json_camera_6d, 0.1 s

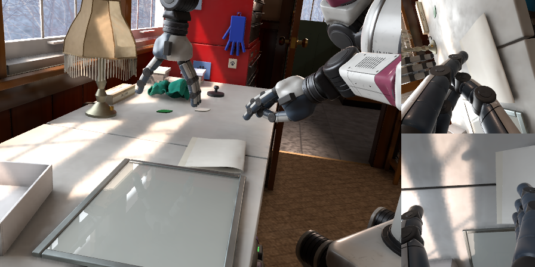R -82 -101 973, -14 94 32, 97 20 -16, 126, tips 0 -75 145, 23 74 147, 0 75 147, -23 74 146. L 135 -38 891, -60 32 73, 33 93 -14, 0, tips 0 -23 138, 23 -9 155, 0 -31 157, -23 -9 155. Camera 1080, 9 -95 -31
{"right": {"position": [-0.082, -0.101, 0.973], "rotation": [0.219, -0.285, 0.933, 0.965, 0.202, -0.165], "gripper": 0.126, "thumb": [0.000, -0.075, 0.145], "index": [0.023, 0.074, 0.147], "middle": [0.000, 0.075, 0.147], "ring": [-0.023, 0.074, 0.146]}, "left": {"position": [0.135, -0.038, 0.891], "rotation": [0.731, -0.157, 0.664, 0.329, 0.934, -0.141], "gripper": 0.000, "thumb": [0.000, -0.023, 0.138], "index": [0.023, -0.009, 0.155], "middle": [0.000, -0.031, 0.157], "ring": [-0.023, -0.009, 0.155]}}

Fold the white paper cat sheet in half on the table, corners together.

{"done": true}
